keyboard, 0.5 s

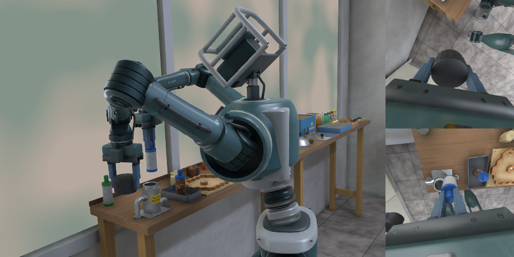R -170 265 1302, 0 100 0, 53 0 85, 17. L -216 326 1038, 0 100 1, 94 0 -34, 65. Base. Camera 1379, -1 16 99, 100 5 0

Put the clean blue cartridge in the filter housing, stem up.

R> a1 f23 s39 x17 L> x8
